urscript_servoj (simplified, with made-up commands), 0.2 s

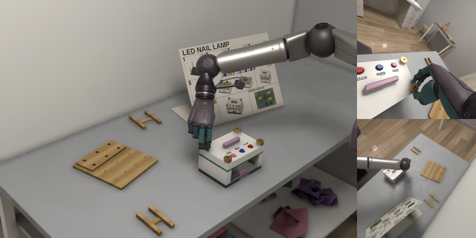R joints 16 96 75 61 130 -72 86, 552 226 106, 0 0 -100, -62 79 0, 14, tips 7 33 123, 24 62 125, 5 63 125, -9 40 59, -21 40 54. Torso joints 815. Base. Camera -275 1161 891, 62 -61 -49, -69 -73 3
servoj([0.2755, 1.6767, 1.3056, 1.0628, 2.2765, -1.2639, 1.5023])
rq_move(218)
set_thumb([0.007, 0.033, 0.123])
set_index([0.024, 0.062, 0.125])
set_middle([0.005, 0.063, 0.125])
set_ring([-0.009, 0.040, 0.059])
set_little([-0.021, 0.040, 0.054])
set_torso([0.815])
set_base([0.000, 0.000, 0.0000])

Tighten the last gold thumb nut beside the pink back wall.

servoj([0.3036, 1.6741, 1.3009, 1.1050, 2.2764, -1.2138, 1.5615])
rq_move(255)
set_thumb([0.022, 0.058, 0.114])
set_index([0.022, 0.052, 0.122])
set_middle([0.005, 0.052, 0.120])
set_ring([-0.010, 0.041, 0.057])
set_little([-0.021, 0.041, 0.052])
